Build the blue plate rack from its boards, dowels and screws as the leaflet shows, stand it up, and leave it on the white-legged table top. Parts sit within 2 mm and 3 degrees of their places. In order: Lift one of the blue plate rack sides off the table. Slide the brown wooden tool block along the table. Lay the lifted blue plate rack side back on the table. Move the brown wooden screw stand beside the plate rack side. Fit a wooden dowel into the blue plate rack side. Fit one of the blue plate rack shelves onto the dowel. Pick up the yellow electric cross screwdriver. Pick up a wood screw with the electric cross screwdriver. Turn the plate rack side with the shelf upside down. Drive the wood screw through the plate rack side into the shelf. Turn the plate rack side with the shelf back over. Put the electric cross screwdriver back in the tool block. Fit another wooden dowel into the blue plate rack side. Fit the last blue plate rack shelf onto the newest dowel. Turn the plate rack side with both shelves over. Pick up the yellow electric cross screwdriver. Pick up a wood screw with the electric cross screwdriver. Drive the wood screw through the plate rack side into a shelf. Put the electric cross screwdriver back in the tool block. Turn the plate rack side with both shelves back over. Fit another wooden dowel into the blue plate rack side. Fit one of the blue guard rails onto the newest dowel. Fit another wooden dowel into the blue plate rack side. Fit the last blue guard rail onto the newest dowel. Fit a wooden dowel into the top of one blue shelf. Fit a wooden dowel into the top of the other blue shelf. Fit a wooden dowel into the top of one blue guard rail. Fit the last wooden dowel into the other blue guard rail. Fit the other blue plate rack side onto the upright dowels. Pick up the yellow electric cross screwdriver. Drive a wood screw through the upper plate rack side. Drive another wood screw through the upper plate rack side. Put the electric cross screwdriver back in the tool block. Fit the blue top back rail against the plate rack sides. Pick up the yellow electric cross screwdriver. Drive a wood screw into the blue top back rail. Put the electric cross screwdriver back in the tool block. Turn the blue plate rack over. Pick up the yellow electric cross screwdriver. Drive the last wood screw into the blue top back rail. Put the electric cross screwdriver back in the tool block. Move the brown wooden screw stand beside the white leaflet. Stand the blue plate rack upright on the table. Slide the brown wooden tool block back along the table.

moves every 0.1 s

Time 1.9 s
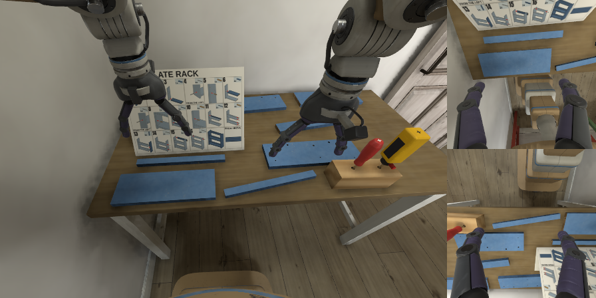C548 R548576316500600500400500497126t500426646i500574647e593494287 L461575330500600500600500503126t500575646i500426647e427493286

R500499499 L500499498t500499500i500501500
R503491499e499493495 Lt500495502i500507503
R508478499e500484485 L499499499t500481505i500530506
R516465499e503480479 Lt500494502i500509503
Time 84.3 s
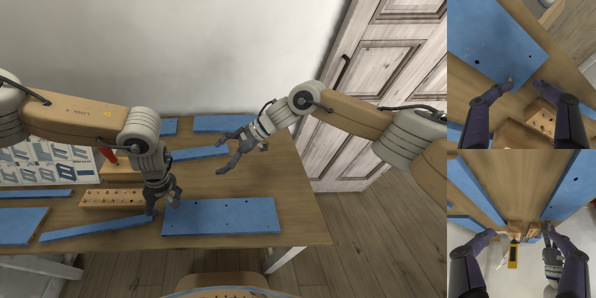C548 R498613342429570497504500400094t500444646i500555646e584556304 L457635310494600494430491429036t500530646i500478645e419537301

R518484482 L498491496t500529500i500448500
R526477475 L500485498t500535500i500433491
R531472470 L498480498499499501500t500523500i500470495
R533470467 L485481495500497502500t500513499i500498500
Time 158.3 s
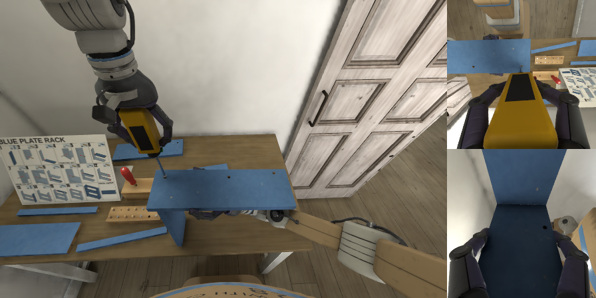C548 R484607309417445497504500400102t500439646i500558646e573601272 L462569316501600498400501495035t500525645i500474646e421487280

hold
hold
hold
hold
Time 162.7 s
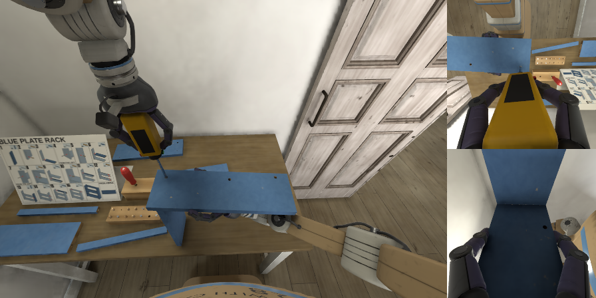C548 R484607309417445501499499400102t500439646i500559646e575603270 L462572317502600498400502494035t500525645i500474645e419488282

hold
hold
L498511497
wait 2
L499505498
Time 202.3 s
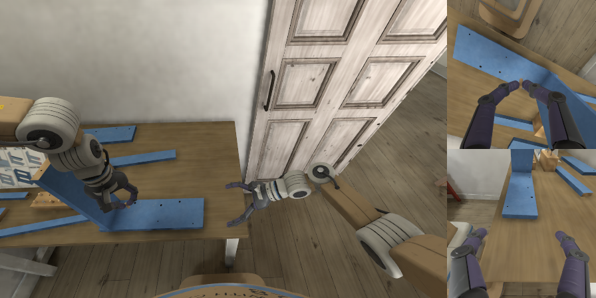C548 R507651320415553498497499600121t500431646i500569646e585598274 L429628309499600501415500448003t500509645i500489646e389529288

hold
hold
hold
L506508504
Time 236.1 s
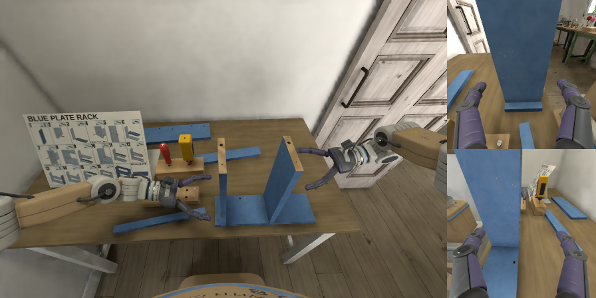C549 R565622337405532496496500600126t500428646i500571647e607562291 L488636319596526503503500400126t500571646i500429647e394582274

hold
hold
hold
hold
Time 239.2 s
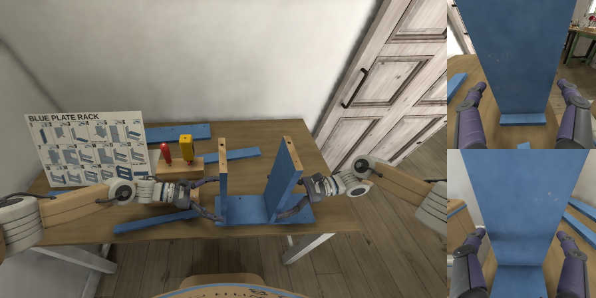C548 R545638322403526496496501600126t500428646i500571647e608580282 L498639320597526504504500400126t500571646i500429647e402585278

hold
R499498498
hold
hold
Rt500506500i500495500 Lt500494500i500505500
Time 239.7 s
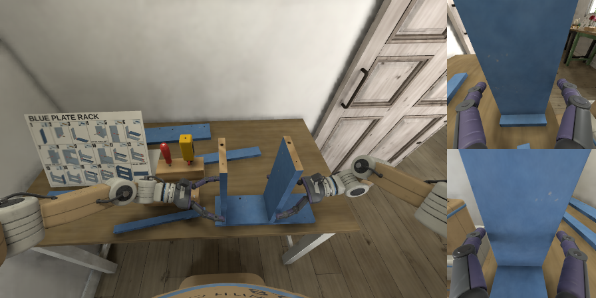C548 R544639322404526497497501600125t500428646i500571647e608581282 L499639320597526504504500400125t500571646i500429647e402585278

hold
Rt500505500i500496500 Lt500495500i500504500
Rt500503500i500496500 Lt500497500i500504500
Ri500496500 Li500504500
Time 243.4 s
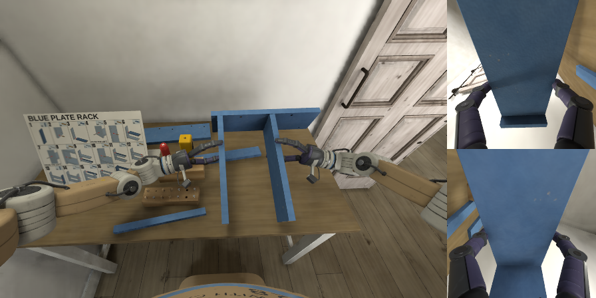C548 R544611348402491520501407464102t500438646i500557647e610580280 L498611346596491527499593536103t500561646i500442647e408583282

R499486480534500501500 L500488481534500501500
R500486477534500502500 L501487477534500502500
R500486474534500502500 L501486474534499502500e502500502
R499486471534500502500 L500486472535499501500e501498502
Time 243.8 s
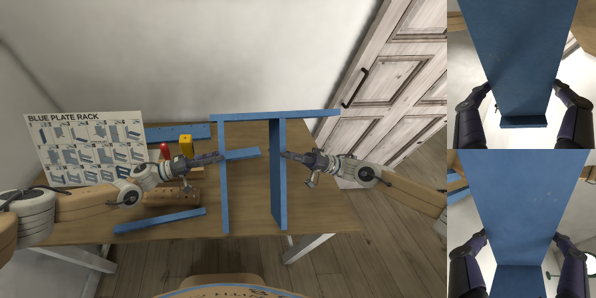C548 R544606339403481512503437423102t500438646i500557647e614581275 L498607337596480520497563577103t500561646i500441647e407584281

R500487469534500502500 L501487470534500501500
R500490470530500502500 L501491471530500501500
R499494473526500501500 L501494473526500501500
R499497479520500501500 L500498479520500501500
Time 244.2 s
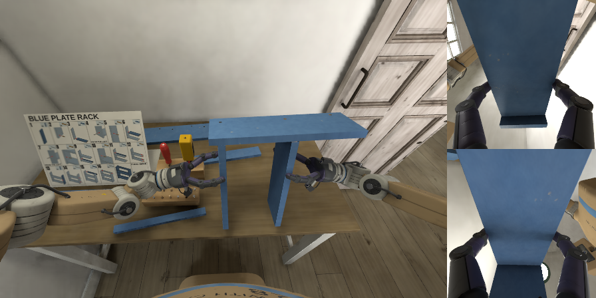C548 R544603327403475502503478403102t500438646i500557647e618580271 L499604325596475509496522597103t500561646i500441647e405582282

R499501485514500501500 L500501485515500501500
R499510487512500501500 L500511487512500500500
R499519487511500500500 L500519487511500500500
R499514491507500500500 L500515491507500500500
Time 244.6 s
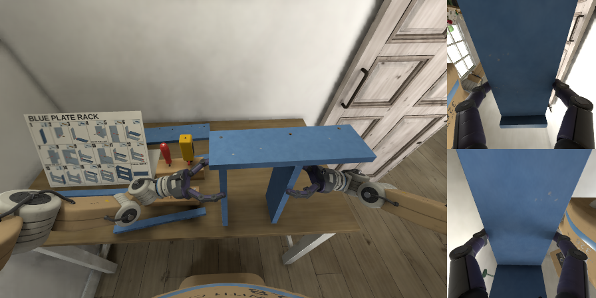C548 R545609321403474497504498400102t500438646i500558647e617582271 L499609319597474504496502600103t500560646i500441647e408586280

hold
R498497499
hold
hold
hold
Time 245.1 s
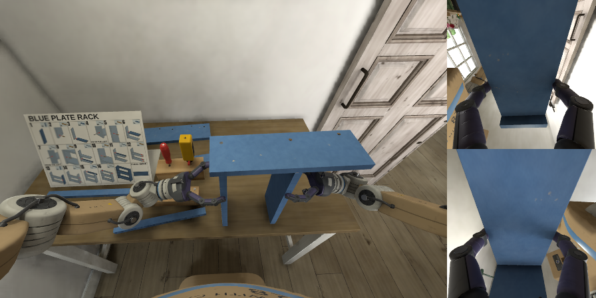C548 R545610321403474497504500400102t500438646i500558647e616583271 L499610319597474503497500600103t500560646i500441647e409587279

R498501499500500501500 L499501498500500501500
R498506499500500502500 L499505498500500502500
R498508499 L499506498
R498507498500500501500 L500505498500500501500
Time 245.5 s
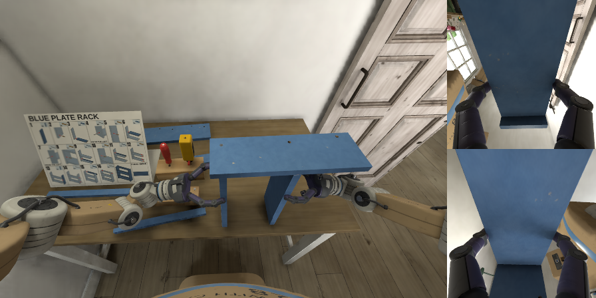C548 R545613321404473496504500400102t500438646i500558647e613585271 L499613319597476503496500600103t500561646i500441647e410588279

hold
hold
hold
R498501499500498500500
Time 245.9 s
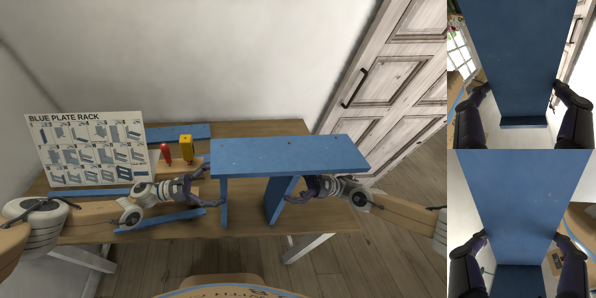C548 R545614321404472496504500400102t500438646i500558647e612586272 L499613319597476504496500600103t500561646i500441647e411588279

R498501499500497499500
R498500498500498499500
hold
hold
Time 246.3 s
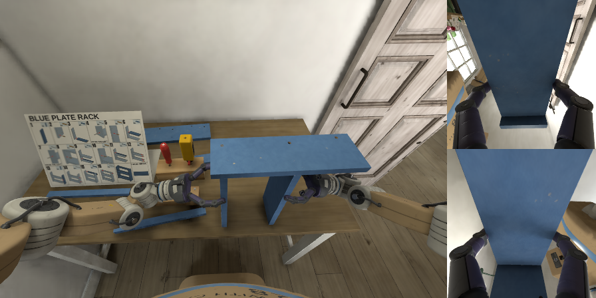C548 R545614321404472494507500400102t500438646i500558647e610586274 L499613319597476504496500600103t500561646i500441647e411588279

R499502498t500536499i500449493 L499501498t500465499i500551493
Rt500512501i500482501 Lt500488501i500518501
Rt500499500i500501500 Lt500501500i500499500
Rt500497500i500503500 Lt500503500i500497500
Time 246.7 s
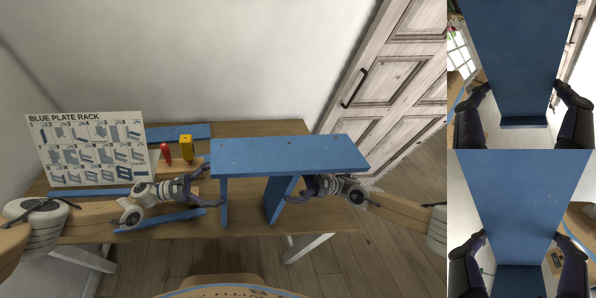C548 R544614321404472494507500400107t500436645i500559647e610586274 L499613319597476504496500600107t500563646i500439647e411588279

Rt500496500i500505500 Lt500504500i500495501
Rt500490500i500512500 Lt500511499i500488500
Rt500493500i500509500 Lt500508500i500491500
Rt500498500i500504499 Lt500503500i500497499
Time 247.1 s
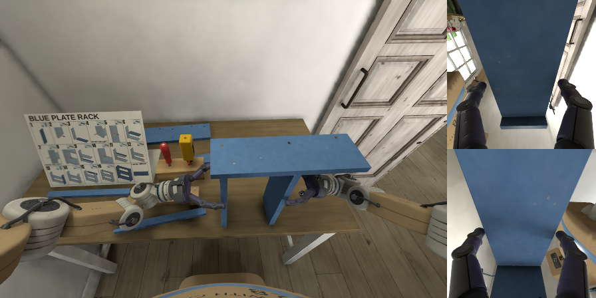C548 R544614321404472493507500400126t500427646i500570647e610586274 L499614319597476503496500600126t500573646i500428647e411589279

hold
hold
Rt500501500 Lt500499500
hold
R499498499
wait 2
R511502499 L488501498
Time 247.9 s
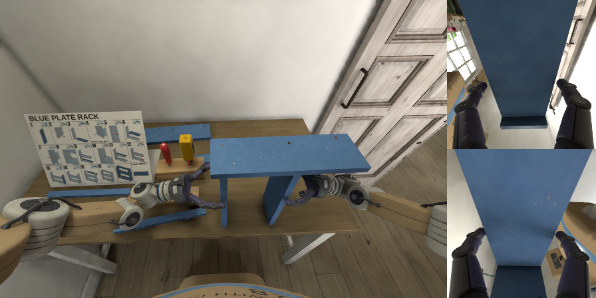C548 R545615321404472493507500400123t500430646i500569646e610586274 L499614319597476503497500600124t500570646i500430646e411589279

R522505500 L476504498
R526507501 L471506497
R524506501 L473505498
R515502500 L483502498
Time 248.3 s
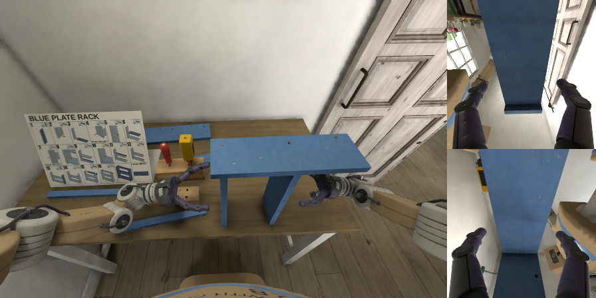C548 R556618322404472494507500400123t500430646i500569646e606588275 L487617319597477504496500600124t500570646i500430646e407590275

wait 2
L500498498
hold
R499498498
L500496504495502502500t500488500i500512500
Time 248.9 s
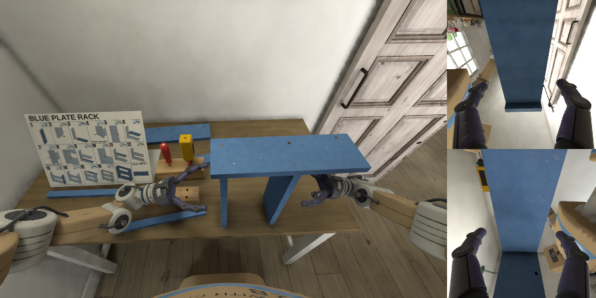C548 R556618322404472493507500400123t500430646i500569646e605588276 L487617319597476504496500600124t500570646i500430646e406591274

L500492515487506506500
L500488523478509511500t500490500i500512500
L500487527470510515500t500494500i500512500
L500487526465508517500t500495500i500512500
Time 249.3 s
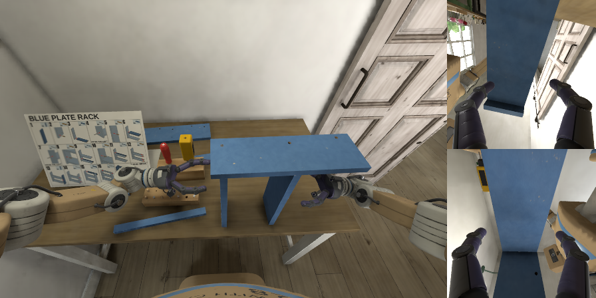C548 R557618322404472493507500400123t500430646i500569646e605588276 L487614327600491497506531595095t500557646i500446647e404581282

L500488523463506518500t500495500i500512500
L499492517463503518500t500494500i500510500
L499494514463500519500t500492500i500505500
L498498510464497520500t500491500i500504500
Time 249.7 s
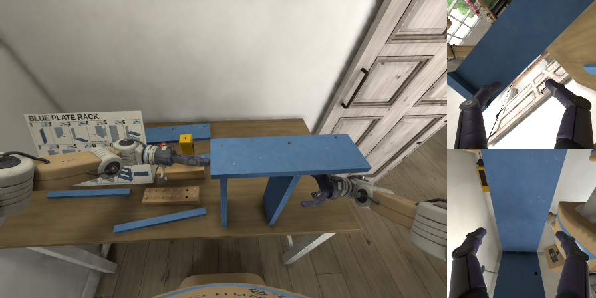C548 R557618322404472493507500400123t500430646i500569646e605588276 L487611336599514490495578563074t500549646i500458647e403567290

L496500507464495521500t500492500i500502500
L493502504465493521500i500516498
L491504502466491522500t500499500i500501500
L489505500468488522500t500499500
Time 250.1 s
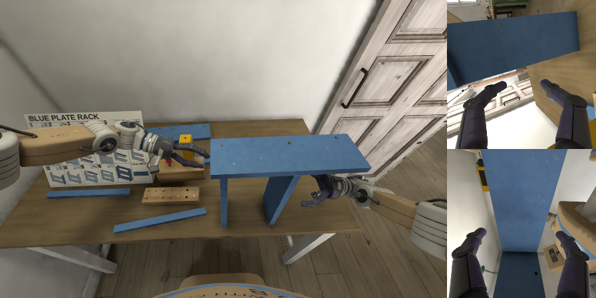C548 R557618322404472493507500400123t500430646i500569646e605588276 L485613339592538487464592513058t500542646i500467646e403555295

L486506499470486523500
L481506498472484523500e504474506
L478506498474483523500
L474504497476481523500i500499500
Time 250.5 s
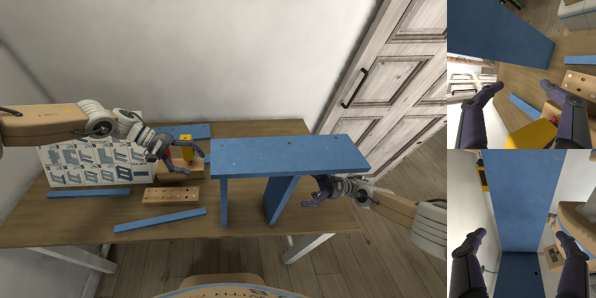C548 R557618322404472493507500400123t500430646i500569646e605588276 L478617338580558486440574470064t500541646i500461647e403545296

L471502497478479524500
L466500498481478524500
L463497499484477524500
L460493500486476524500
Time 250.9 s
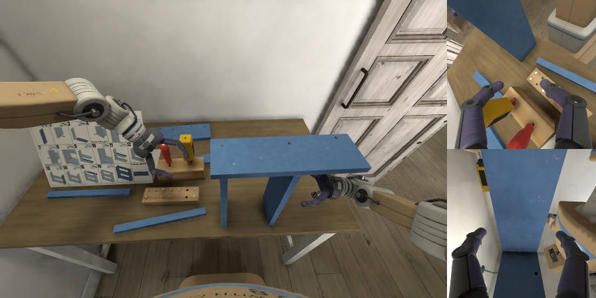C548 R557618322404472493507500400123t500430646i500569646e605588276 L462619338557581488439532427064t500541646i500460647e402535296

L456489501488475524500
L454485501491474523500e505473498
L450480502494473524500e501474496
L450475501497473523500e501480496
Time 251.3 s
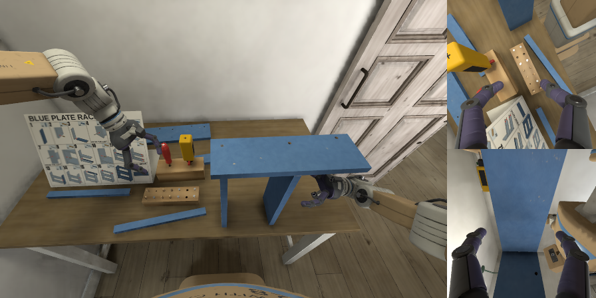C548 R557618322404472493507500400123t500430646i500569646e605588276 L441613340530595493467504406064t500541646i500460647e401524294

L449470501499473522500e501479495
L455470500500477518500e503479495
L462472499501480515500
L474480499501487510500
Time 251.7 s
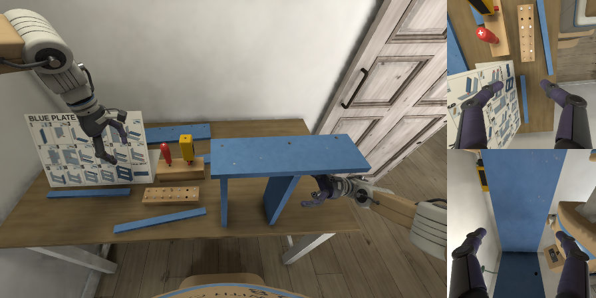C548 R557618322404472493507500400123t500430646i500569646e605588276 L422603341507600499499499400064t500541646i500460647e400515291

L488490499500494505500
hold
hold
hold
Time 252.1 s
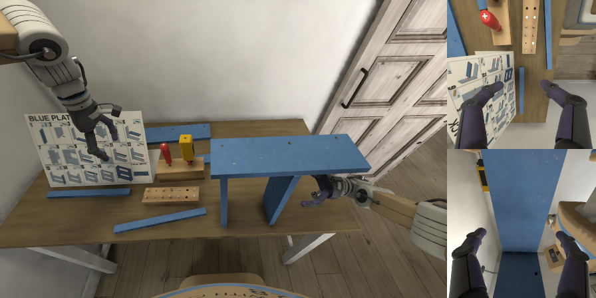C548 R557618322404472493507500400123t500430646i500569646e605588276 L417599341500600500508500400064t500541646i500460647e400514291

hold
hold
L501500498
hold
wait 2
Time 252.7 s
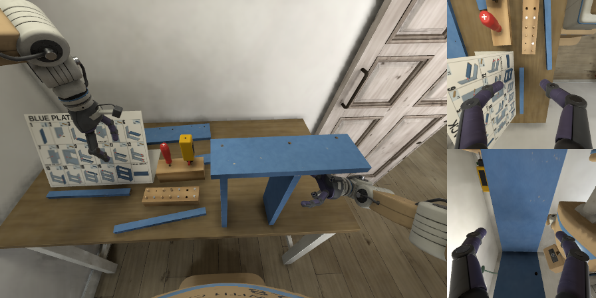C548 R557618322404472493507500400123t500430646i500569646e605588276 L418599341500600500508500400064t500541646i500460647e400514291

B503497500
B510488500
B519476500
B527465499
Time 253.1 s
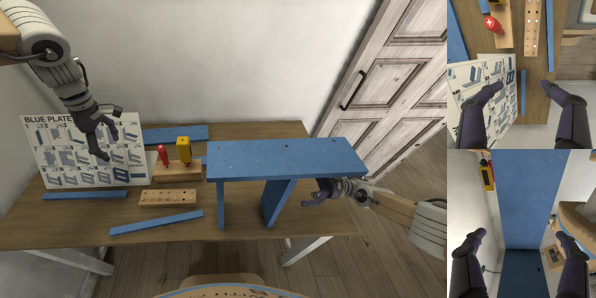C548 R557618323404473493507500400123t500430646i500569646e607588278 L418599341501600500508500400064t500541646i500460647e403514293

B532459499
B532460499
L498498496501500500500 B529464499
B521472499
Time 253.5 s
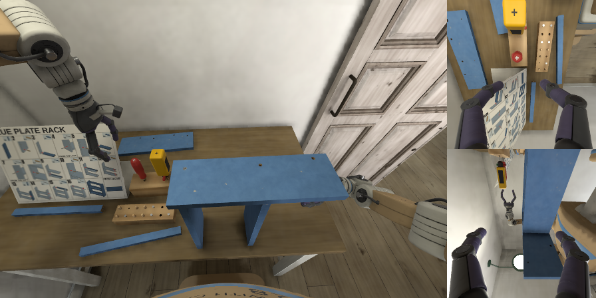C549 R556619322404472493507500400123t500430646i500569646e604588275 L418599340500600500508500400064t500541646i500460647e399514289

B512484500
hold
L496499497
hold
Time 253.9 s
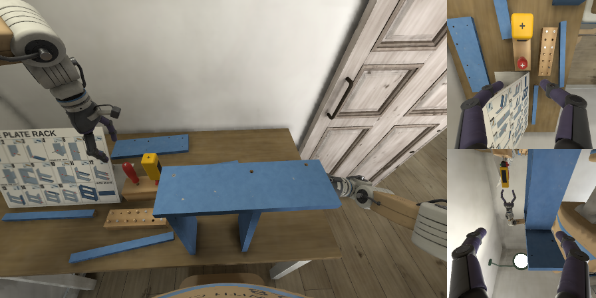C548 R556618321404472493507500400123t500430646i500569646e606588275 L417599340500600500508500400064t500541646i500460647e399514290

hold
L506500500
L524506500
L544512500
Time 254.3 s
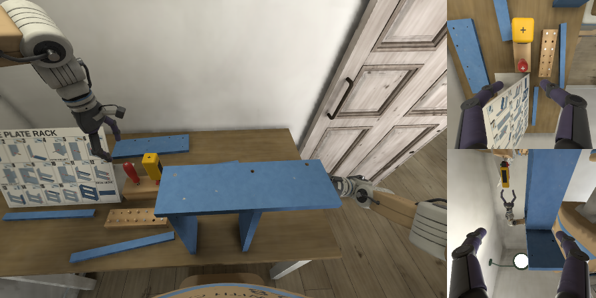C548 R557618322404472493507500400123t500430646i500569646e605588276 L422601341500600500508500400064t500541646i500460647e402515292

L554515501
L554515500500499500500
L533509499
L510502499
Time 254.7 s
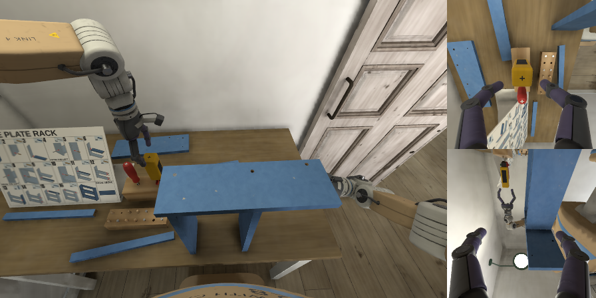C548 R556618322404472493507500400123t500430646i500569646e605588276 L442607341499600500509500400064t500541646i500460647e414519297

L499499498
hold
L499501498
L500513499
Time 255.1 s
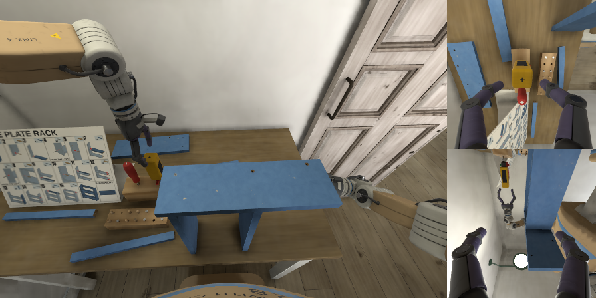C548 R557618322404472493507500400123t500430646i500569646e605588276 L442607341500600500509500400064t500541646i500460647e414520298

L499527500e504517505
L498536500
L498538499
L498537498
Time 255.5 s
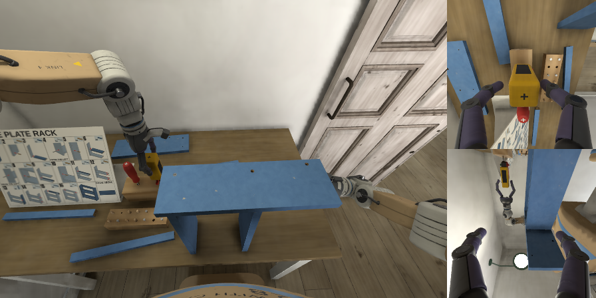C548 R556618322404472493507500400123t500430646i500569646e605588276 L442622342500600499509499400064t500541646i500460647e415529300

L499532498
L500525498
L499517498
L499508498
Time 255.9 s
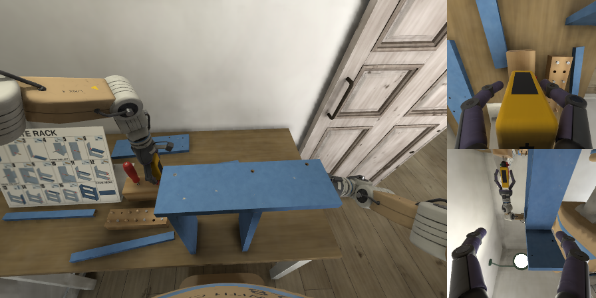C548 R557618322404472493507500400123t500430646i500569646e605588276 L442633342500600500509500400064t500541646i500460647e416536301

hold
hold
hold
hold
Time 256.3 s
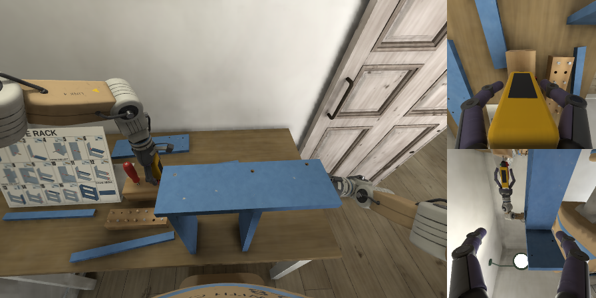C548 R557618322404472493507500400123t500430646i500569646e605588276 L442634342500600500509500400064t500541646i500460647e416537301

hold
L499498499
hold
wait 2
Lt500495500i500505500
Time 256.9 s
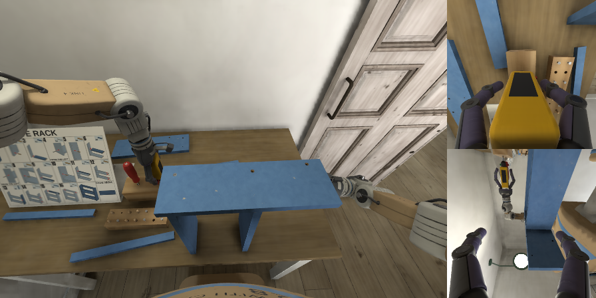C548 R556618322404472493507500400123t500430646i500569646e605588276 L442634342500600500509500400064t500541646i500460647e416537301

hold
Lt500495500i500505500
Lt500495500i500505500
Lt500495500i500505500
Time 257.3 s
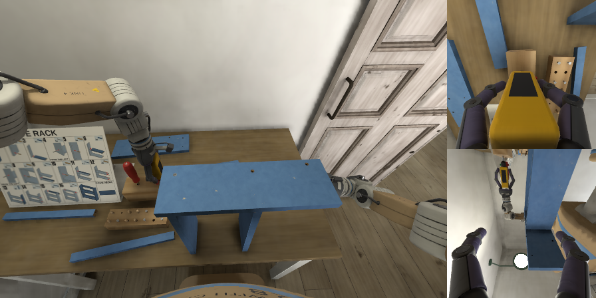C548 R556618322404472493507500400123t500430646i500569646e605588276 L442634342500600500509500400051t500534646i500467647e416537301

Lt500495500i500505500
Lt500495500i500505500
Lt500495500i500505500
Lt500495500i500505500
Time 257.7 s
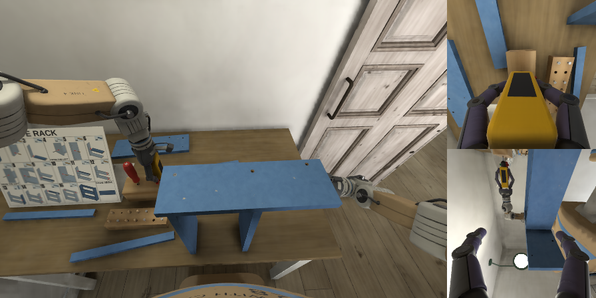C548 R556618322404472493507500400123t500430646i500569646e605588276 L442634342500600500509500400041t500529646i500472647e416537301

Lt500501500i500505500
Lt500492498i500512497
Lt500476491i500532486
Lt500463482i500547472
Lt500461480i500551468
Lt500461480i500551467
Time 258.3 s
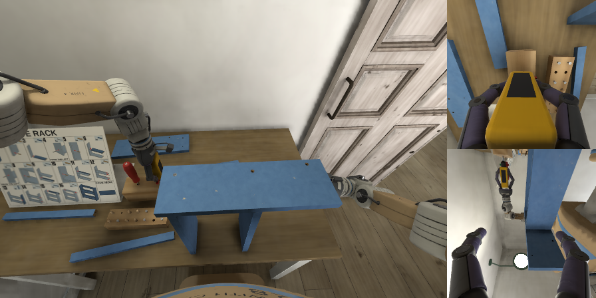C548 R557618322404472493507500400123t500430646i500569646e605588276 L442634342500600500509500400035t500526645i500475646e416537301

hold
hold
L499492498
L499485498
L499479499
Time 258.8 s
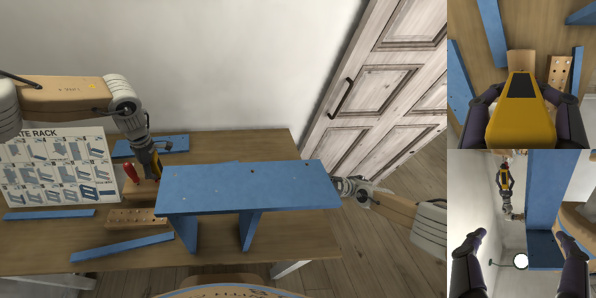C548 R557618322404472493507500400123t500430646i500569646e605588276 L442630342500600500509500400035t500526645i500475646e416535300

L499475499
L499471498
L499469498
L499468499
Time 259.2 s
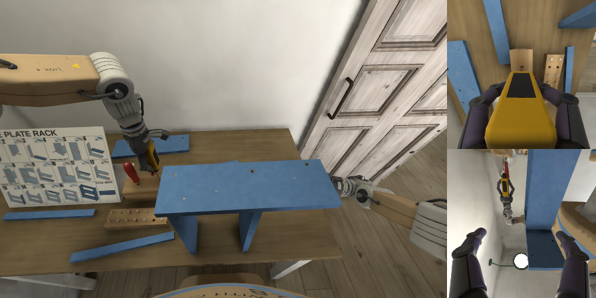C548 R557618322404472493507500400123t500430646i500569646e605588276 L442619342500600500509500400035t500526645i500474646e414529299

L498469497
L492472489
L484477481500501499500
L474484471
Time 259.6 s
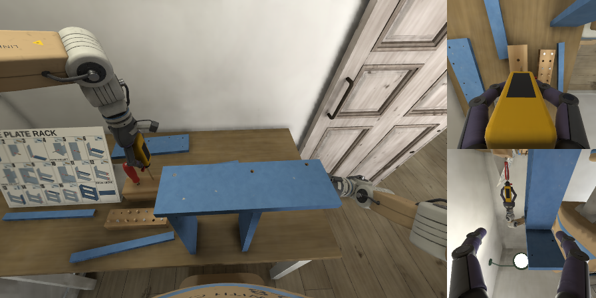C548 R556618322404472493507500400123t500430646i500569646e605588275 L438609338500600501508501400035t500526645i500474646e407521296

L468493464499501500500
L465504461e461500479
L466513462499502500500e463505478
L467518463
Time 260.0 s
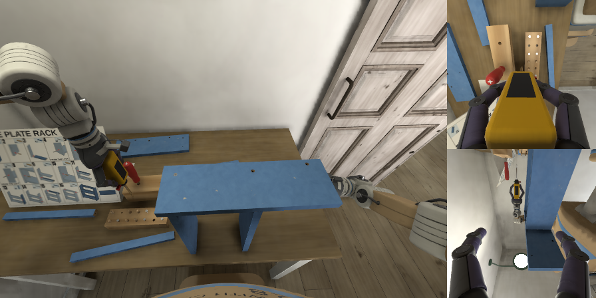C548 R557618322404472493507500400123t500430646i500569646e605588276 L423612321500600501506501400035t500526645i500474646e389521286

L468520463
L472516467500501500500
L478509474
L487504484499501501500
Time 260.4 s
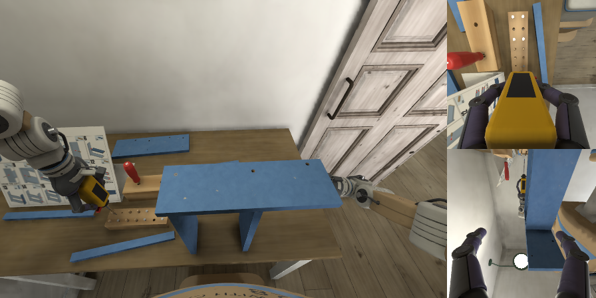C548 R557618322404472493507500400123t500430646i500569646e606588276 L412618309500600501505501400035t500526645i500475646e376526276

L497499494
hold
hold
L500498499
